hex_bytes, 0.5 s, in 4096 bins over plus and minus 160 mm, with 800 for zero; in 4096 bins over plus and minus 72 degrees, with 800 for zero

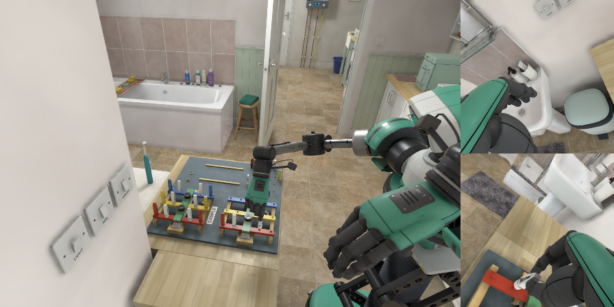R 111 712 720, -1 100 -3, -23 -3 -97, 0, tips 16 39 124, 16 59 125, 6 45 63, -10 42 56, -22 42 51. L 210 349 276, 0 100 0, 100 0 9, 96, tips 15 12 123, 21 -106 124, 4 -106 125, -13 -107 122, -28 -104 102. Base. Camera 831, 0 53 85, 100 -1 0

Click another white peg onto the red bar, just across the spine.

7FF7F382D8017F5801FFF800800800800800800800800800800800800800800800800800800800800800000800800800800800800800800800800800800800800800800800800
